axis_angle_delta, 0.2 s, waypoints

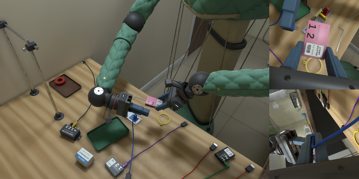R 477 460 145, -87 45 -19, 13 -15 -98, 6. L 410 429 151, 55 -36 -75, -47 -88 7, 44. Camera 632 966 800, -15 -70 -70, -98 21 0

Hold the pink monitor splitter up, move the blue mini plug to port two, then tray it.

right position: -0.8 0.2 -0.2; rotation: 0.38 -0.87 -0.31 0.2; gripper: 0.0
left position: 0.0 0.0 0.0; gripper: 3.4
